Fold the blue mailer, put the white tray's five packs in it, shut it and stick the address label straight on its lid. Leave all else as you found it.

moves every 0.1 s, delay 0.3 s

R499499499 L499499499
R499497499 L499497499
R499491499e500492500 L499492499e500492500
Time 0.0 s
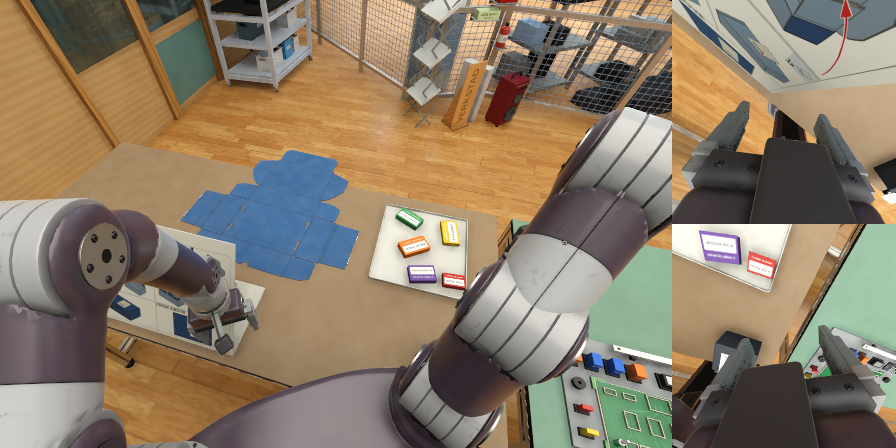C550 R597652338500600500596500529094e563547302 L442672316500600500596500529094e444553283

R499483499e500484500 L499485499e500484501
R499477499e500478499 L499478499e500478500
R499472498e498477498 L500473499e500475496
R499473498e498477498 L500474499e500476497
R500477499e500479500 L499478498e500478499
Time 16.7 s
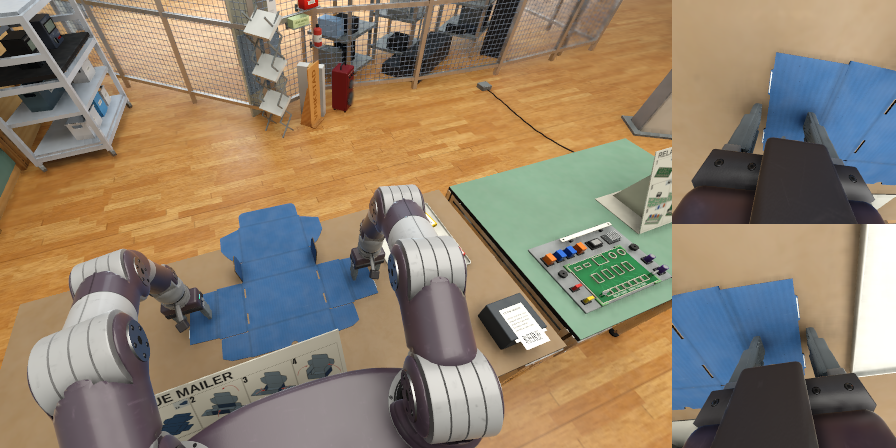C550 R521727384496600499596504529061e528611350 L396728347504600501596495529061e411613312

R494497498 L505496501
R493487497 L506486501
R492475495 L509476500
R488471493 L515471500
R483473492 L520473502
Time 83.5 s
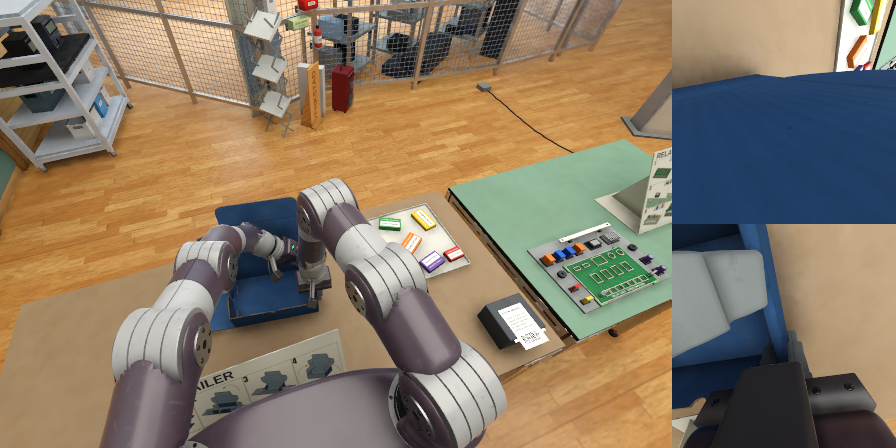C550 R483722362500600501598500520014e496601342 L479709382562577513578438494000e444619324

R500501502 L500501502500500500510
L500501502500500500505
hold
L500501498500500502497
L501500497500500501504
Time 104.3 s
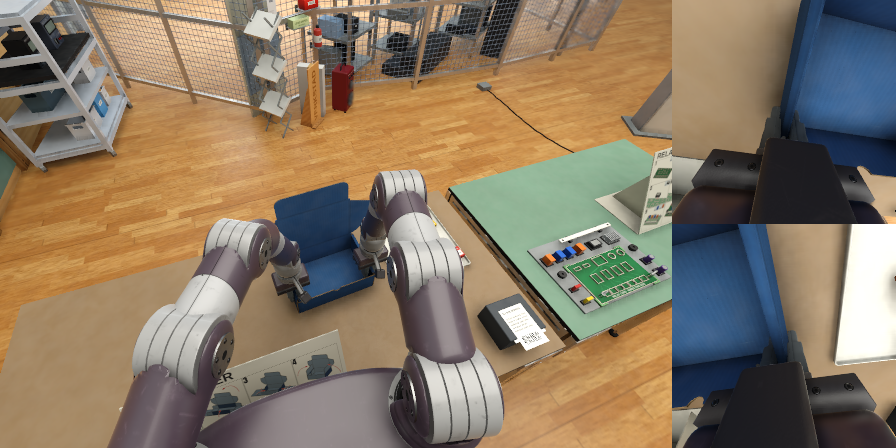C550 R524722383500600501592500538013e528604352 L468721361501600501592499538013e460605323

hold
hold
hold
hold
hold
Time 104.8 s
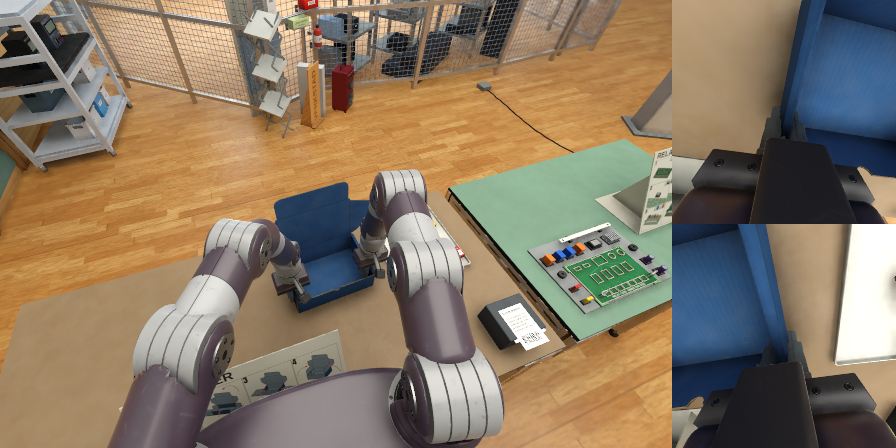C550 R525722383500600501592500538013e528604352 L468721361501600501592499538013e460605323

hold
hold
hold
hold
hold
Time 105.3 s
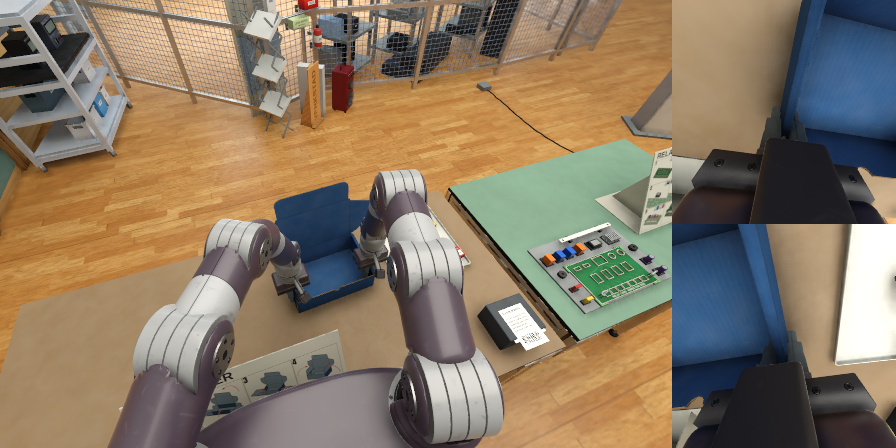C550 R525722383500600501592500538013e528604352 L468721361500600501592499538012e461606323

R497500498500500501510
R497498498500500500523
R498496499
R499492500
R500479500
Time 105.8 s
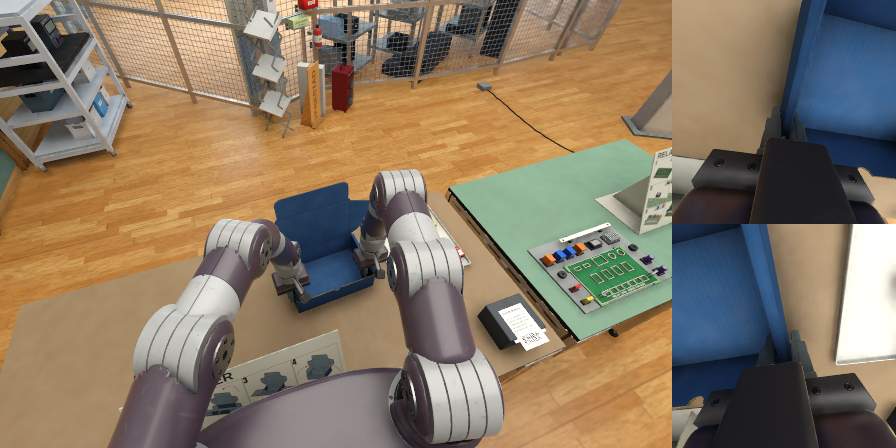C550 R524722382500600500592500538036e528603352 L469721361500600501592500538012e461606323

R500464501
R500456501
R495457501499500502491
R475471502497498508500
R453486503495495516491
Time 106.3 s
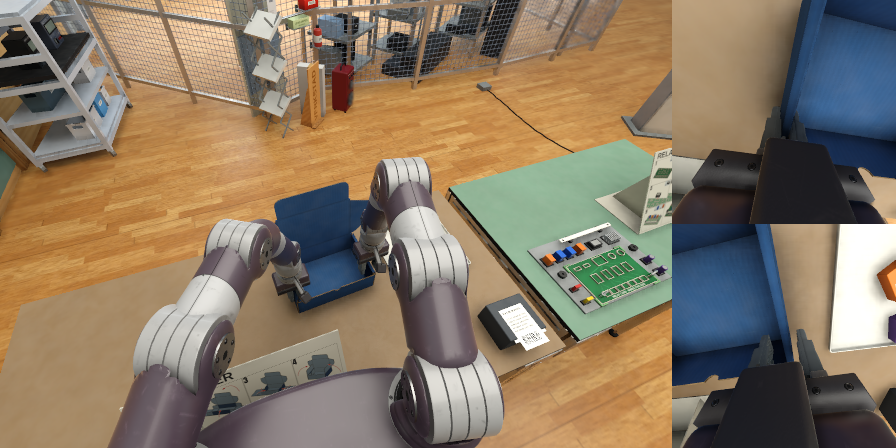C550 R524709382500600501592499538036e528591350 L469721361500600500592500538012e461606323

R441493504495494520500
R439494504495494522492
R438495502495494522500
R438497501495493522495
R439500499495494522500
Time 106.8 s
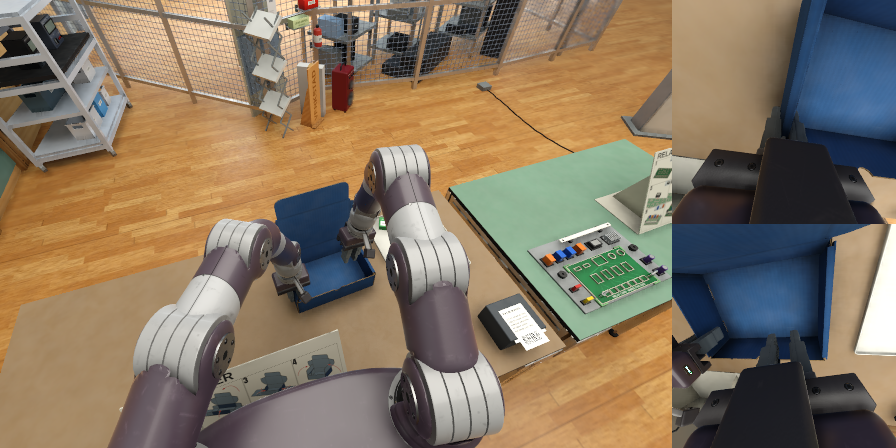C550 R502700383476597493586525544011e524589348 L469721361500600500592500538012e461606323

R441502498495494521495
R448505496497496517500
R457508493498497512500
R464511490
R472512490
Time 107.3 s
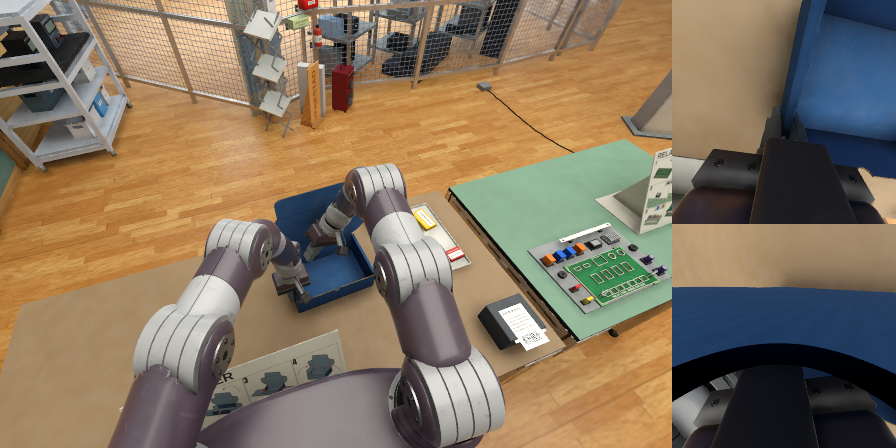C550 R472700382446582481567555549000e516602350 L469721361500600501592500538012e461606323

R483508494
hold
hold
R500500500
hold
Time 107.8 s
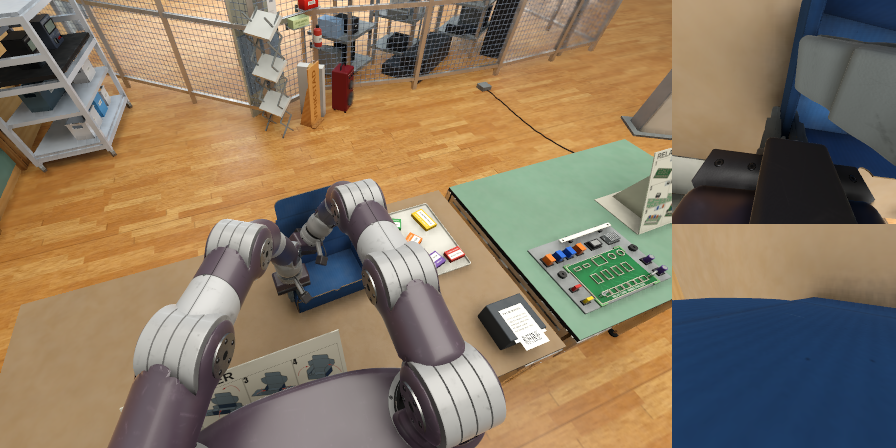C550 R460705378442579480564559550000e510608349 L469721361500600501592500538012e461606323

hold
R500501501
hold
hold
R500500501
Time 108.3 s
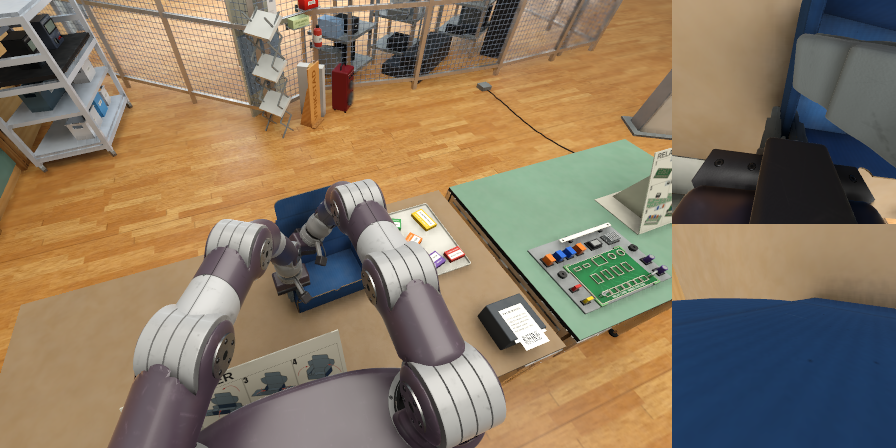C550 R460705378442579480564559549000e510608349 L469721361500600500592500538012e461606323

hold
hold
R501504500 L501509498500500500509
R501508500 L501508498
R500510499 L501507498500500500509
R500510499 L501503498
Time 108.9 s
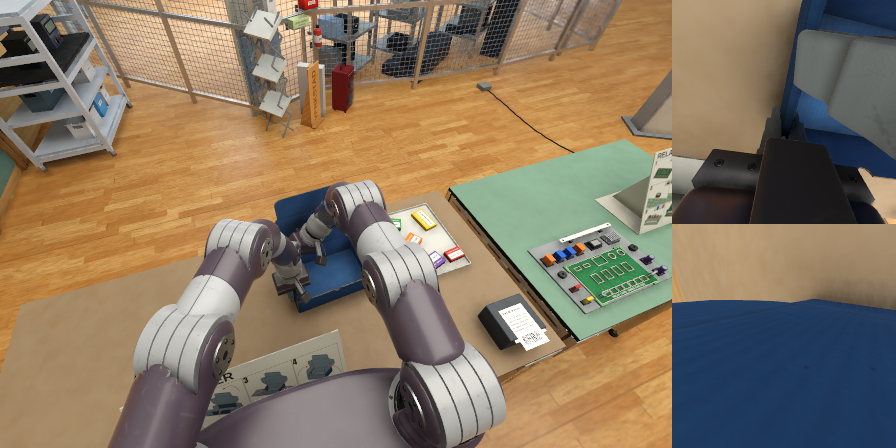C550 R460705378442579480564559550000e510609349 L469721361500600500592500538012e461606323

R499511498
R499511497
R499511497
R498511497
R498511496
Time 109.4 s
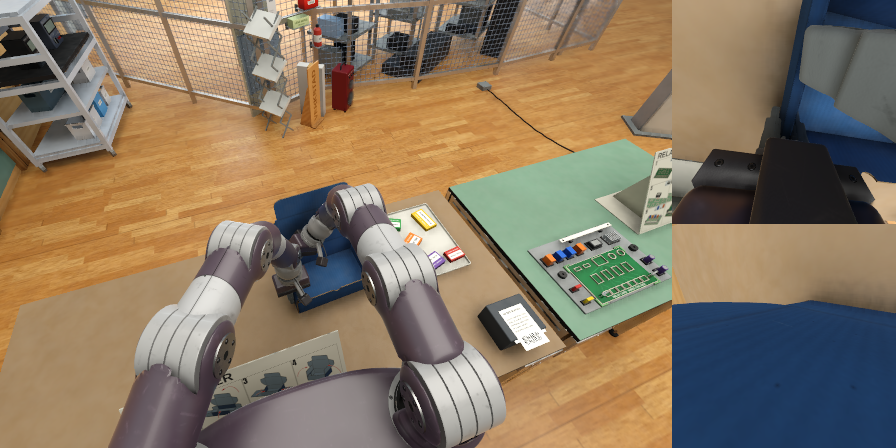C550 R460707379442579479563560549000e510611349 L469723360500600501592500538014e461607323

R497511496
R497511496
hold
hold
hold
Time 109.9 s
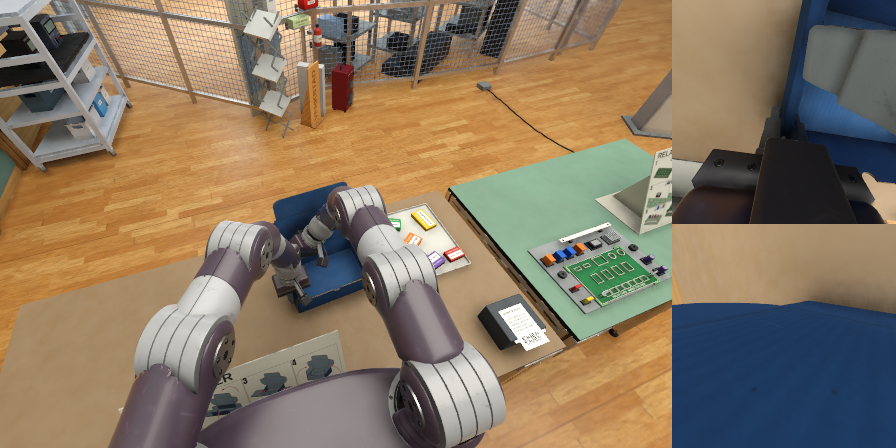C550 R460708379441578479563560549000e510612349 L468723360500600501592499539014e461607323

hold
R497510495
R497511495
hold
hold
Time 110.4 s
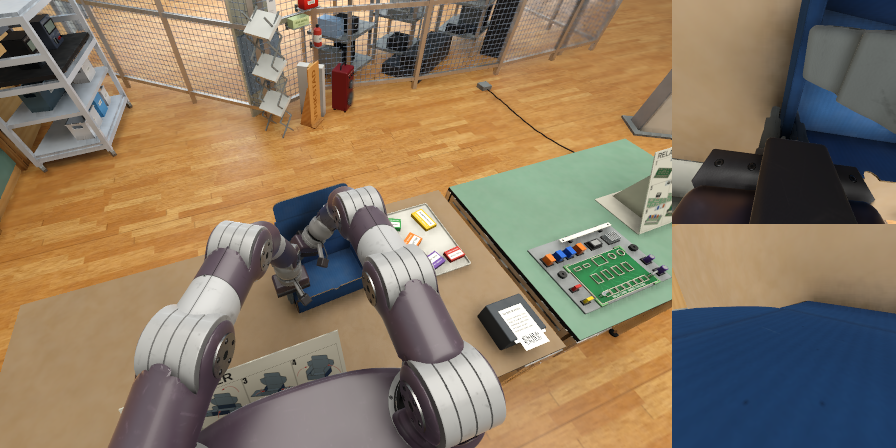C550 R460709379441578480563560549000e510612349 L468723360501600501592499539014e460607323

R497512495
hold
R496512495
R496512495
hold
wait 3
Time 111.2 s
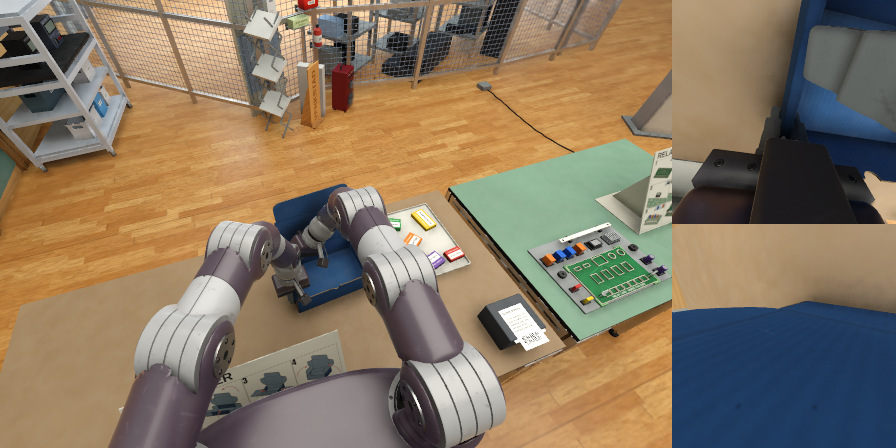C550 R460709379441578480563560549000e510613349 L468723360501600501592499539014e460607323

R497508496
R498503497
R499499499
R499495499
R496494498
R493495496
R494499496 L500500498
R497504496
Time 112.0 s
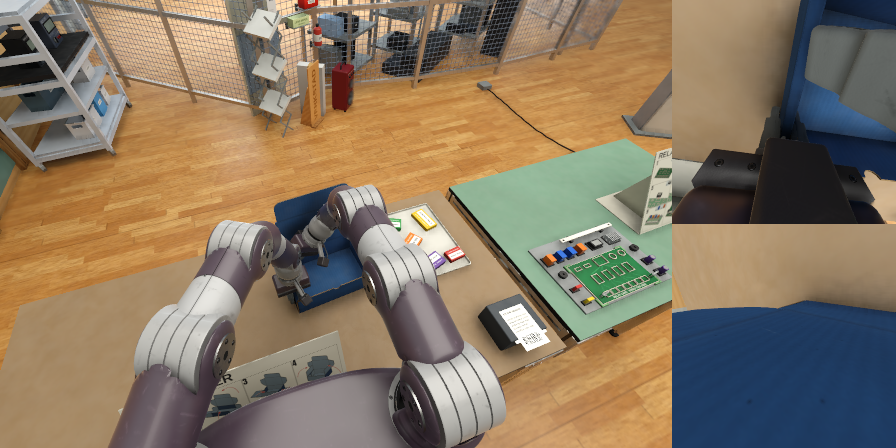C551 R461708379442579479564560549000e510610348 L469723359500600501592500539014e461606322

R498508496
R497510495
R497511495
R497512495
hold
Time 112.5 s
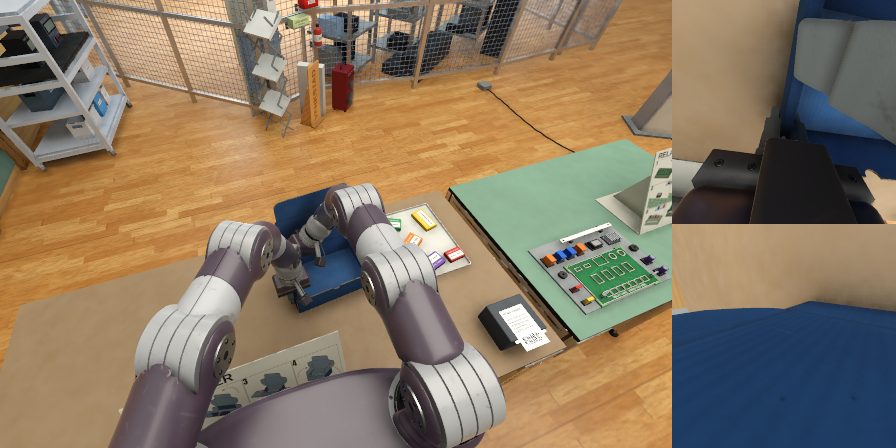C551 R459707378442579480563559550000e509611348 L469723360500600501592500539014e461607323

R497513495
R497514495
R497515494
L501500499499500500509
R497515494
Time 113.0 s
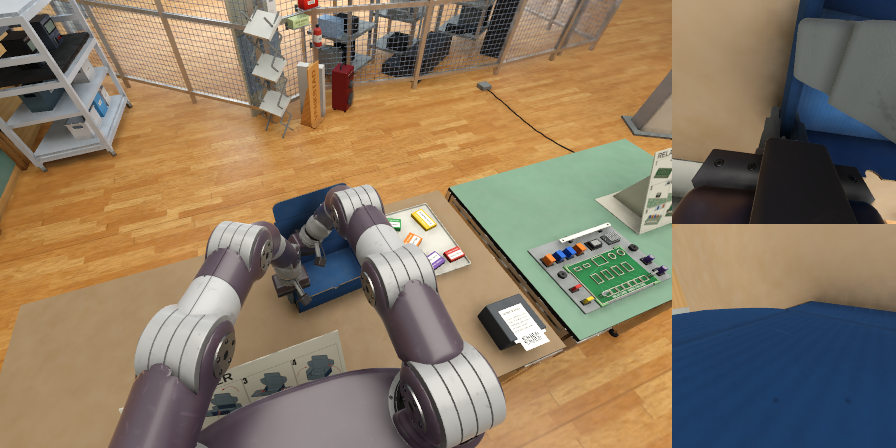C550 R459707379441578479563560549000e509611348 L468723360500600501592499539014e461607323

hold
hold
hold
hold
hold
R508502497501501498500 L500497500500501501510
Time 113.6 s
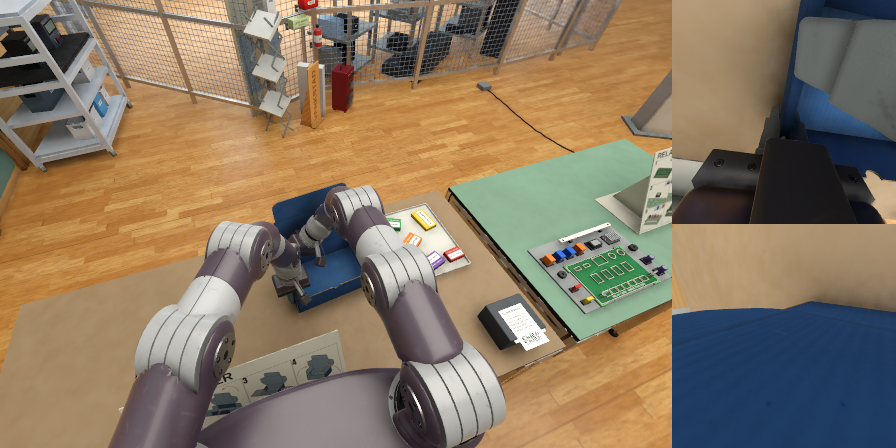C550 R459708379441578479563560549000e509612349 L468723360501600500592499539015e460607323

R522490501501501495510 L500495500500501501522
R537481507503503491509 L500493500
R549479508504504487515 L501490498
R555482507504504485500 L501476497
R556484507504504484512 L500460497
R556485508504504484500 L499452499
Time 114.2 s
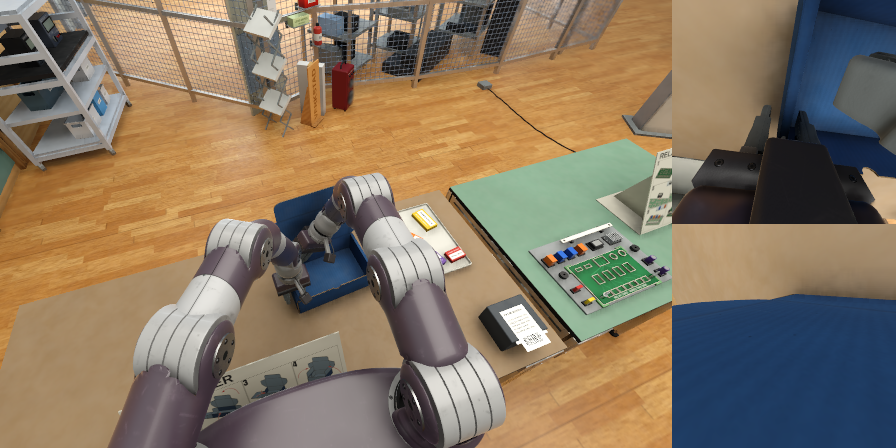C551 R476702380452586485573549548015e515600347 L469720359500600500592500538037e461605321

R553487508503504485500 L499455499
R534491505502503490500 L499471499
R513496501
R502499500500500498500 L499498499
hold
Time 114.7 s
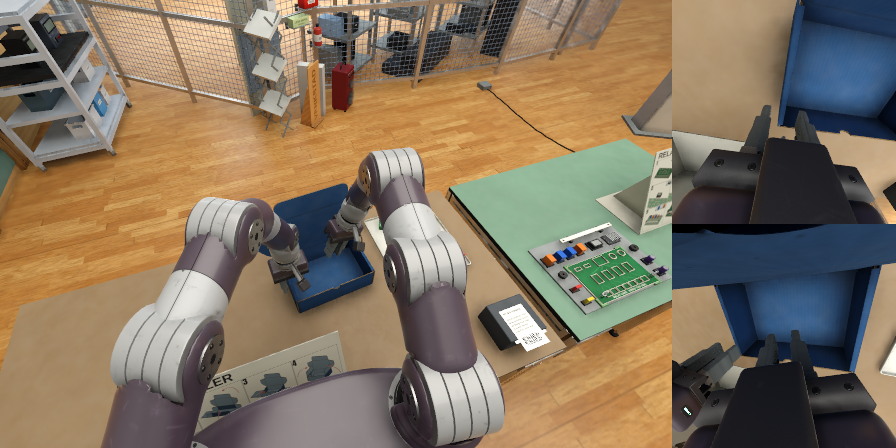C551 R498696384470595492584530545022e523588346 L469701359500600500592500538037e460588318

hold
hold
hold
R499498497 L499500498
R499498497 L498500497
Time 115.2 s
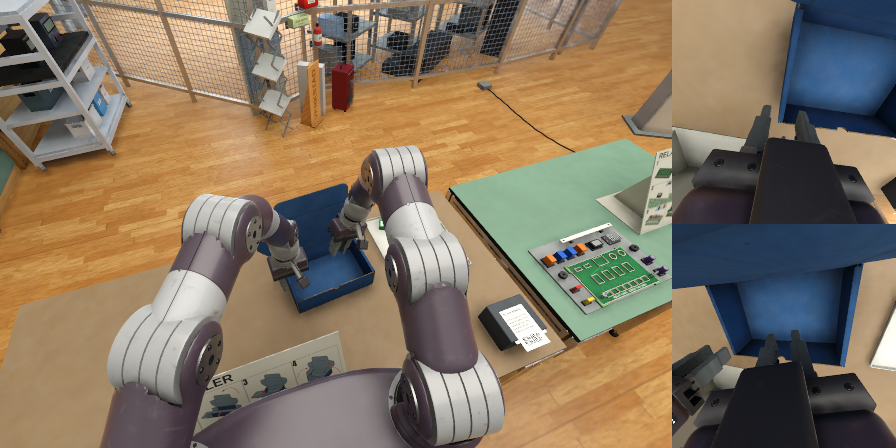C551 R499696384471595492584529545022e524588346 L469701359500600500592500538037e461587318

hold
hold
hold
R524501501501503498507 L475497495
R549502503503506496513 L451494491501501499500
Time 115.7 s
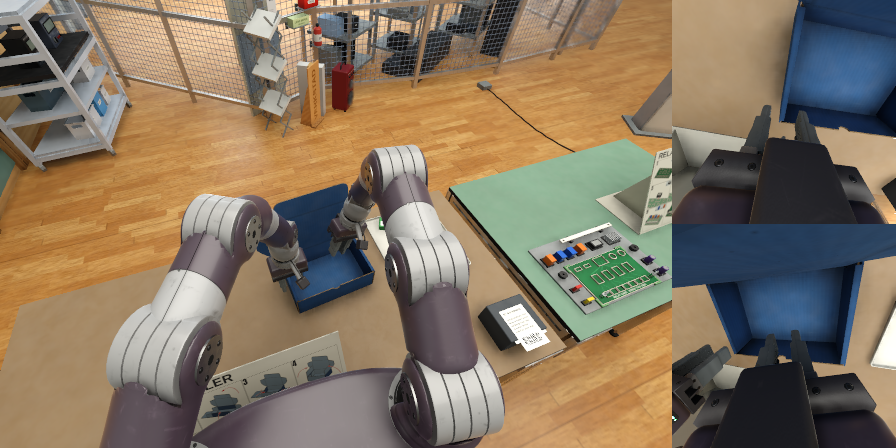C551 R499696384471595492584529545022e524587346 L469701359500600500592500538037e460587318

R561502504504508495500 L439492489501502499500
R562502504504508494506 L439492488500502500500
R562503505504507494500 L438492488500502501500
R562503505503507494507 L438492489500502501500
R562503505503508494500 L438492489500502501500
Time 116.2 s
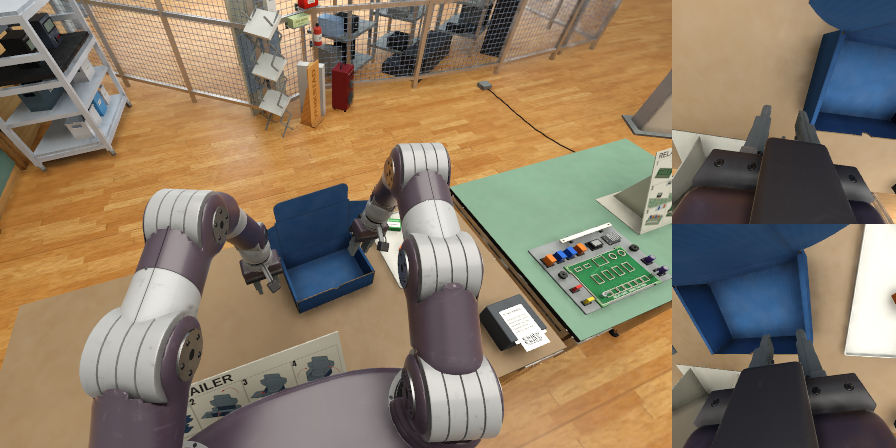C551 R522697386477597499590522538041e536585346 L447698355501600500593499536037e446582317

R562502505504508494506 L438492489499502501500
R562502505504508494500 L438492489500502500500
R563503504504508494506 L442493490500502500500
R562503504504507494500 L463495493500501501500
R563502505504507494506 L485498496
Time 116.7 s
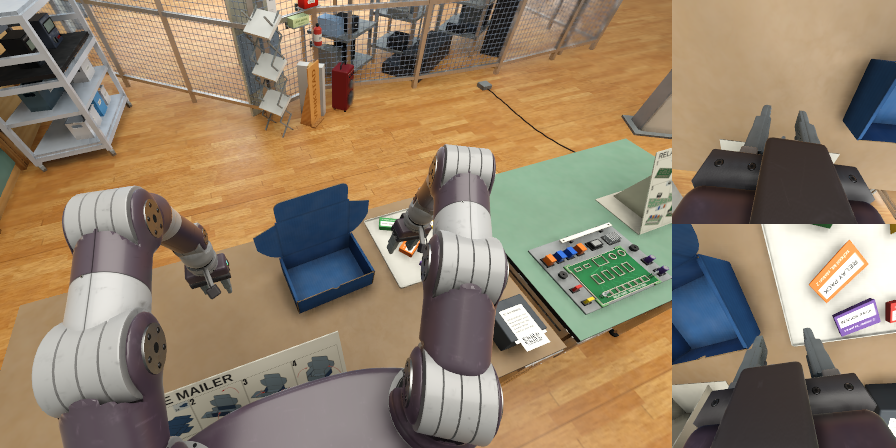C551 R554699390486599508596512526054e553587345 L415695350501600500594499533037e425579312

R564503505504508494500
R560503505503508495500 L500499499
R538501502502505496500
R514499500
hold
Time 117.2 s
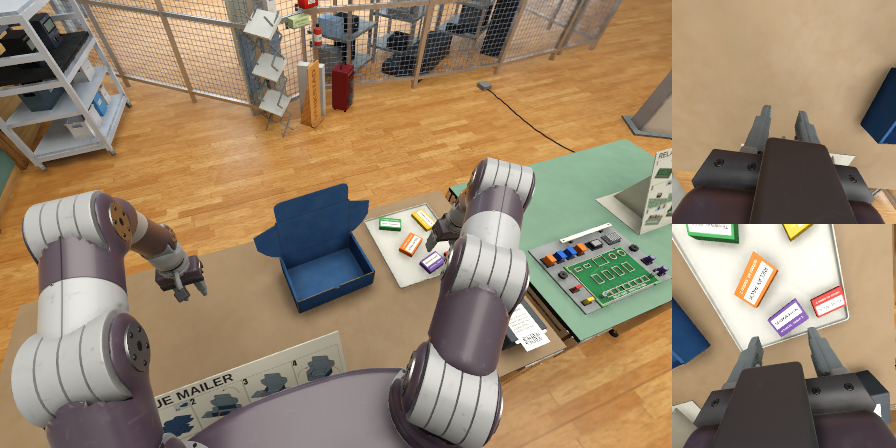C551 R585701393496599515599502513066e569593342 L405694349500600500595499532037e420579310

hold
hold
hold
hold
R500499499 L500499500
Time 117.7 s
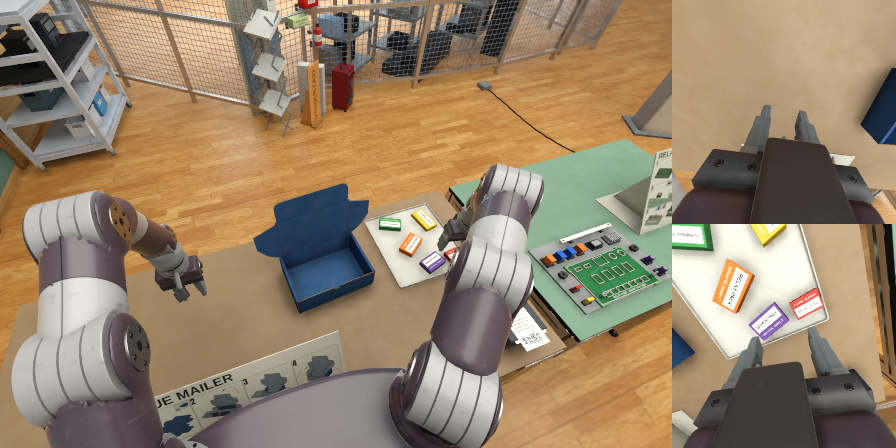C551 R589701394498599516599500512066e570594341 L405694349500600500595500532037e420579310

hold
hold
hold
L500499498 B500497503
B499489511
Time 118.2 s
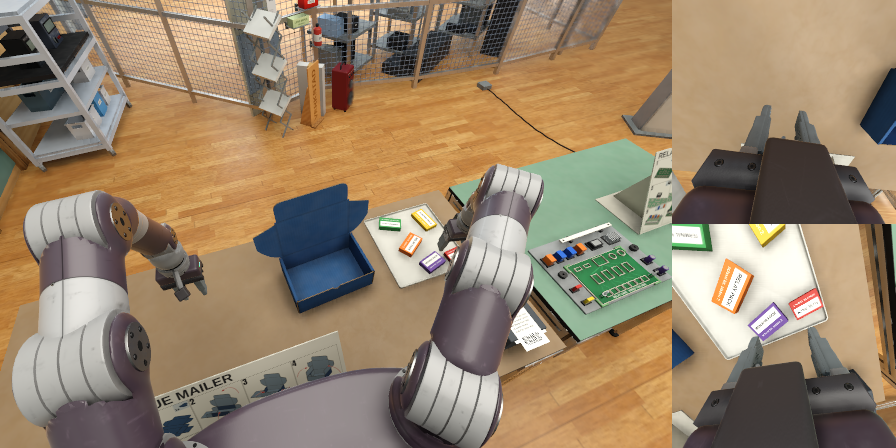C551 R589701394498599516599500512066e570594341 L405694349500600500595500532037e420579310

B497477522
B496465533
B496454543
B496446551
B496440556
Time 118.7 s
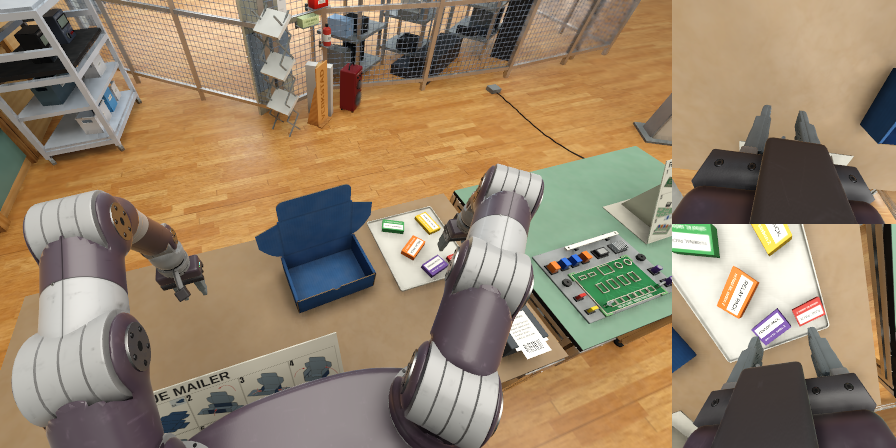C551 R591700394499599516599499512066e572594342 L407694349501600500595499532037e422579311

B496438559
B496438559
B496441556
B496445551
B496454544
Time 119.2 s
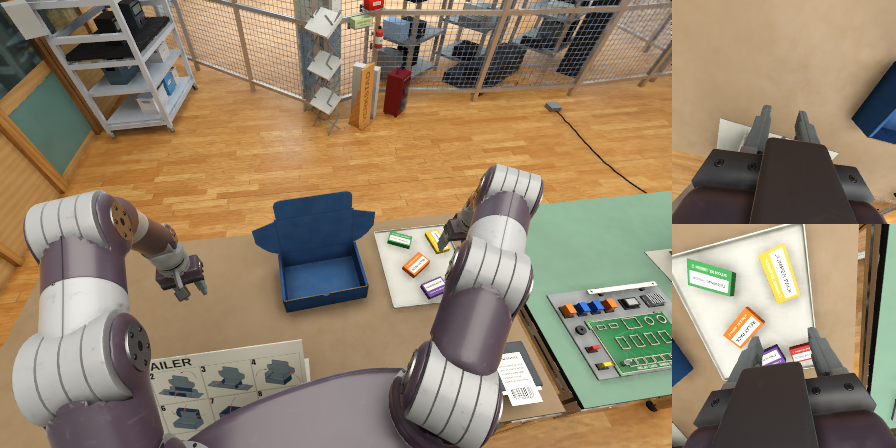C551 R589701394498599516599500512066e569594342 L405693349500600500595500532037e419579311

B496464534
B497476523
B499488512
hold
hold
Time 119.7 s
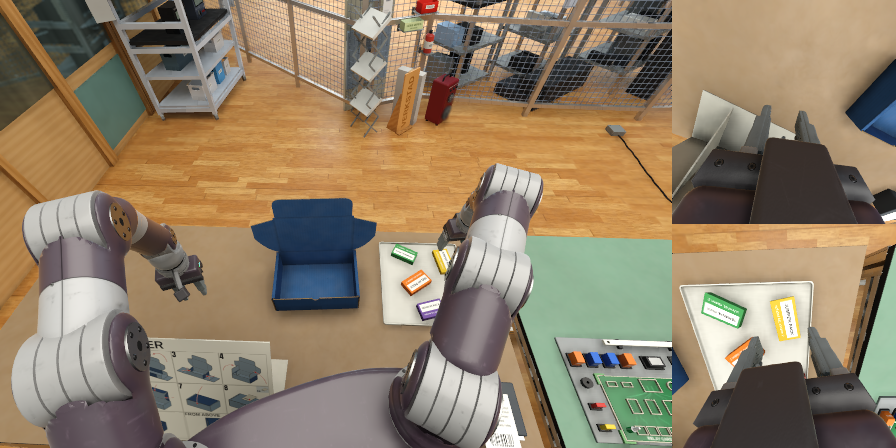C551 R588701394498599516599500512066e568594341 L404693349500600500595500532037e418579310

hold
hold
hold
hold
hold
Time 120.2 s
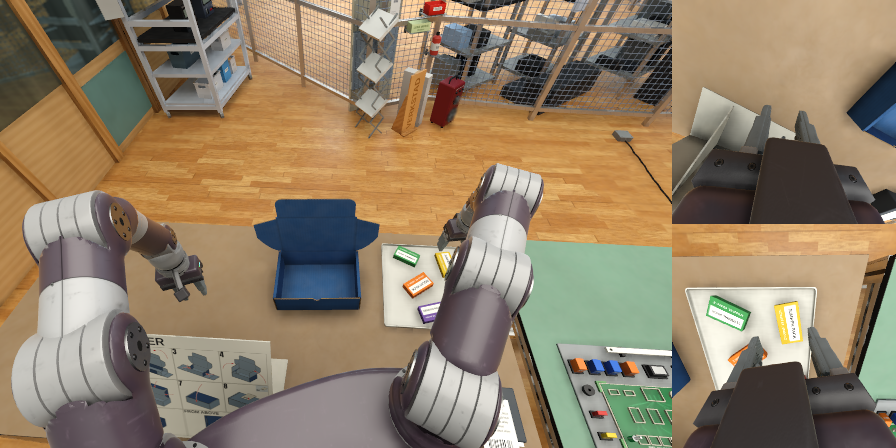C551 R590701394498599516599500512066e571594341 L406694349500600500595500532037e421579310

hold
R499515497
R501532496
R502541496500501500500
R502540497
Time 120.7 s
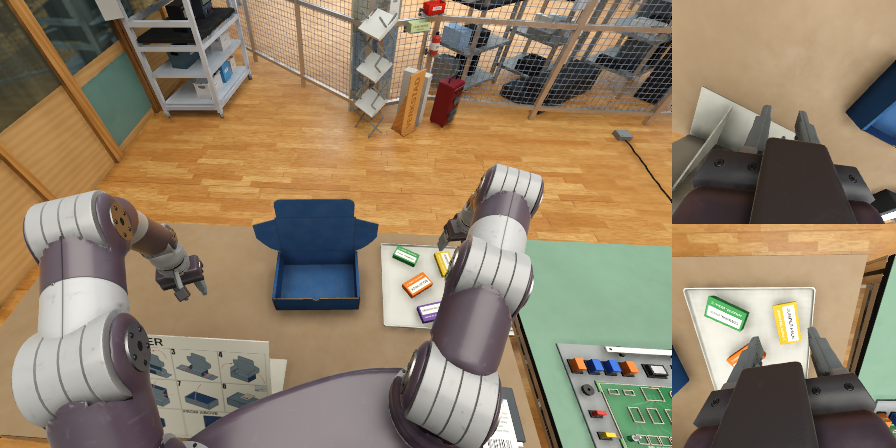C551 R590703394498599516599500512066e571596342 L406694349500600500595500532037e420579311

R500537497
R499532497
R499520498
R500510498
R500502499
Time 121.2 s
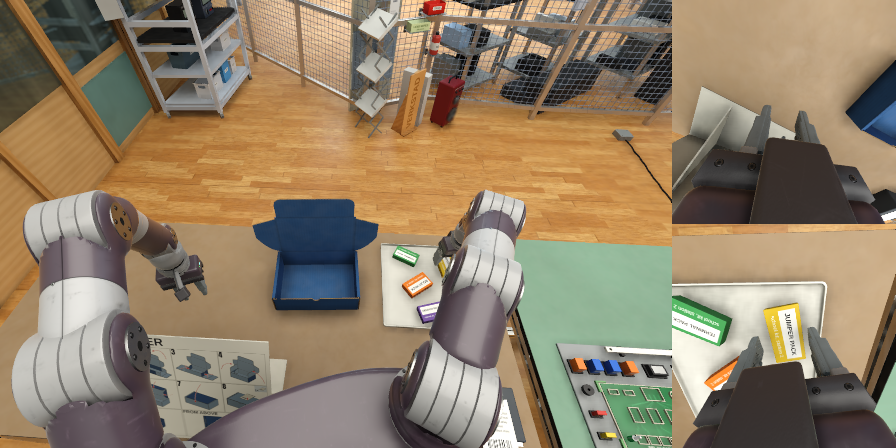C551 R590723393498599515599500511066e571614343 L405693349500600500595500532037e420579310

hold
R499499499
R499499499500500500474
hold
hold
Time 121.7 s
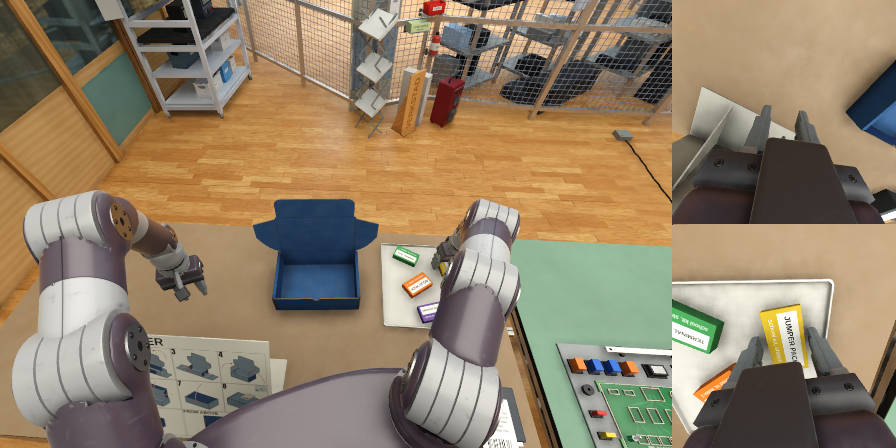C551 R590726393498599516599500511066e572617343 L406693349500600500595500532037e420579310

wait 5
R499498498
hold
hold
hold
R495474498
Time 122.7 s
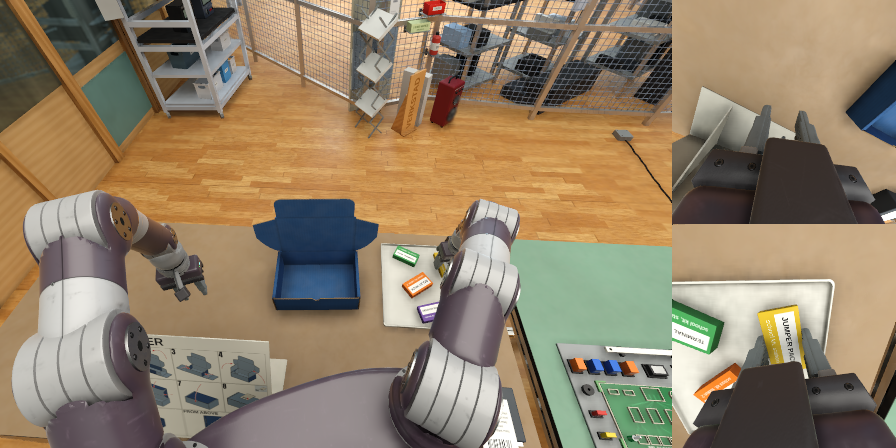C551 R590726393498599515599500511048e572617343 L406693349500600500595500532037e420579310

R489450496
R477442492500501500500
R464450486
R453464482499501500500
R445478481
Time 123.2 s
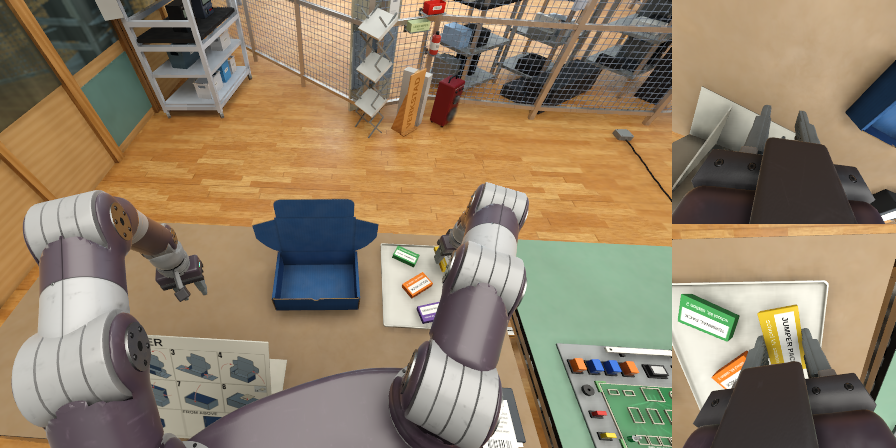C551 R585711391499599517599499511048e568600343 L405693349500600500595500532037e419579310

R441490481499501501500
R438496482499501501500
R437498485500502501500
R437499488
R435499491500501501500
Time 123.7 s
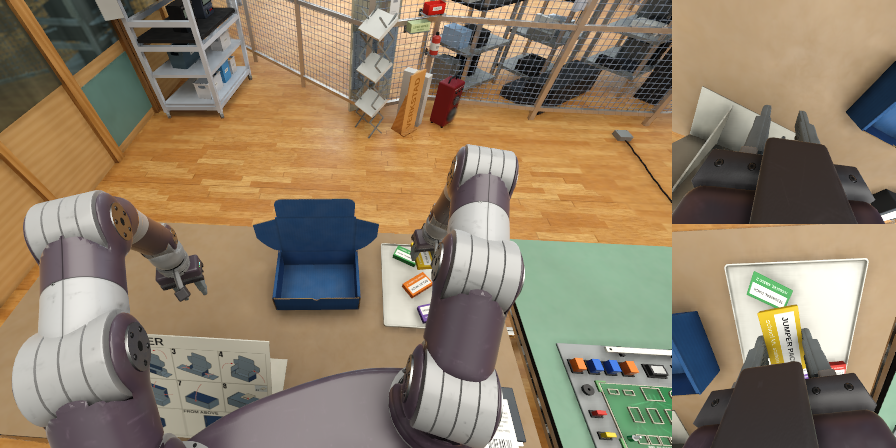C551 R558701382500599516600499508048e552583342 L406694349500600500595500532037e420579310

R435499494499501501500
R435499496
R435499495500501501500
R434499494500502501500
R434500494
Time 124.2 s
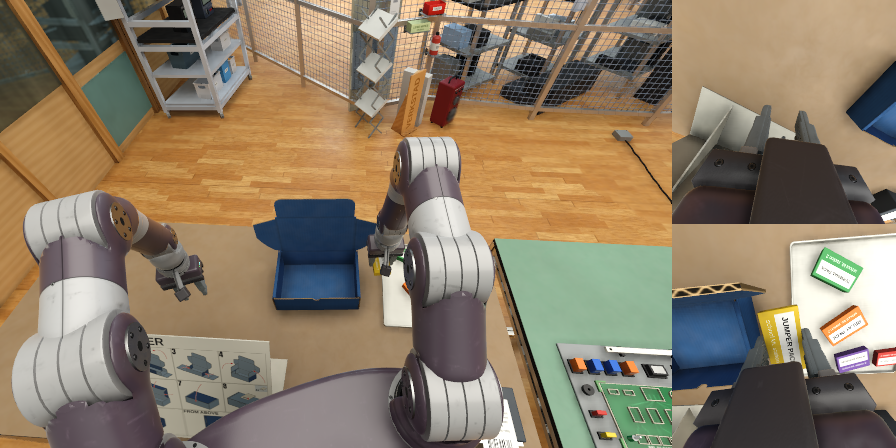C551 R526701379500599515600499506048e529581343 L406694349500600500595500532037e420579310

R435500494500501501500
R436500494500501501500
R436500495500501501500
R437502495500501501500
R444514495500502501500 L501499499
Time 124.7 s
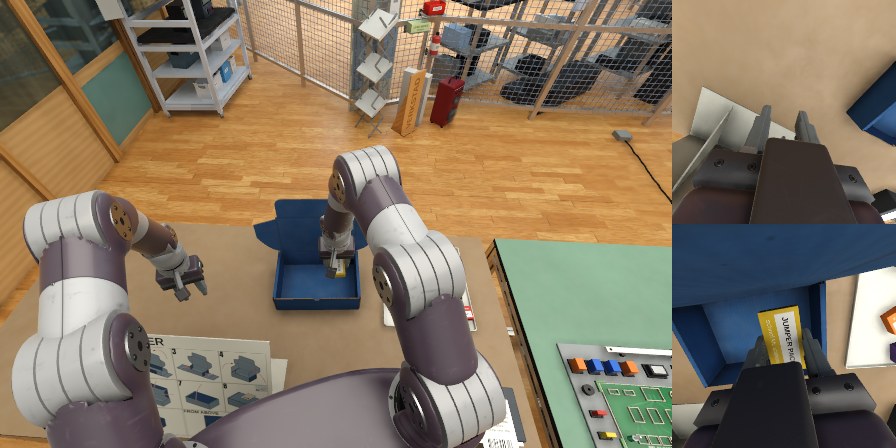C551 R493701377501599515600499503048e507584337 L406694349500600500595500532037e421579310

R454529496
R473545497
R490553498
R499544498
R501527498
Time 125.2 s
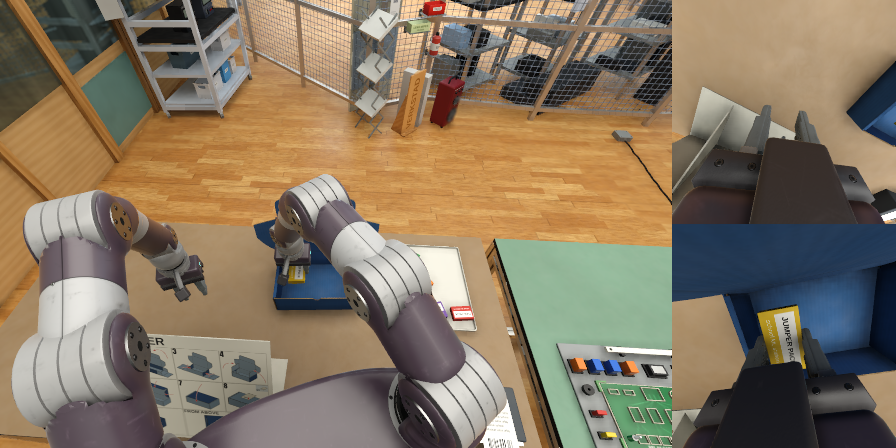C551 R468715375501599515600499501048e492599335 L406694349500600500595500532037e421579311

R501513498
R501507498501500500510
R501503499501500500508
hold
hold
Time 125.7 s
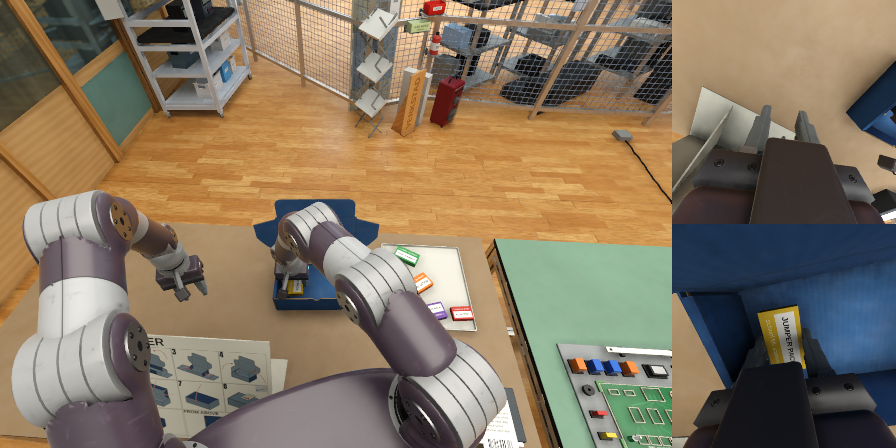C551 R467726375500599516600500501048e490612335 L406694349500600500595500532037e421579310

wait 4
R502499499
hold
R502500500
hold
R501499499
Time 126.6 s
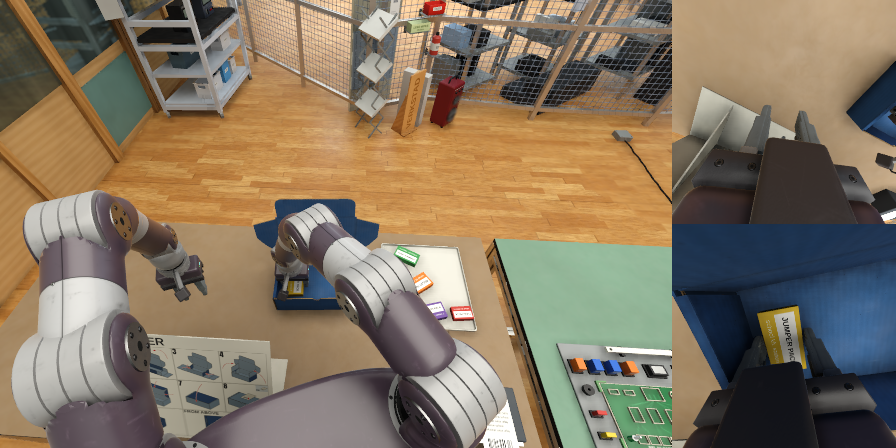C551 R467726375500599516600500501056e490612335 L406694349500600500595500532037e421579310

hold
R501485499
R500460500
R505443500499502500500
R515441498499504500500
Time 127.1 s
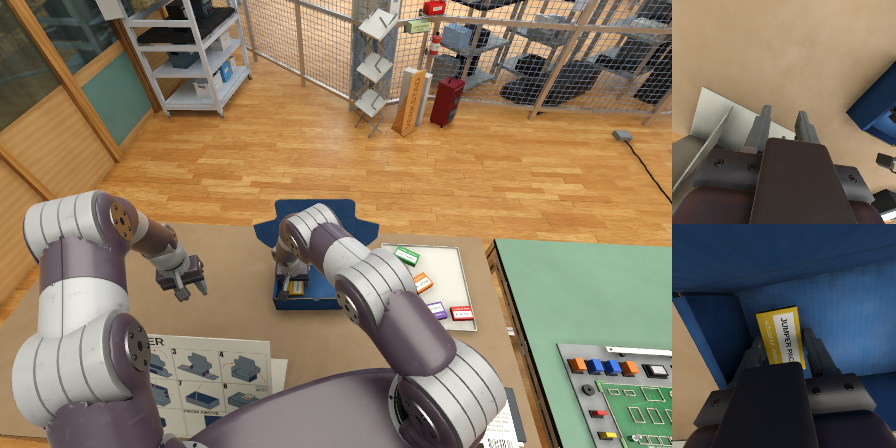C551 R468725375500599516600500501056e490610335 L406694349500600500595500532037e421579310

R532454498498509501503
R550475499497515501500
R563491498496519501500
R567498498497520501500
R567499497497520501504
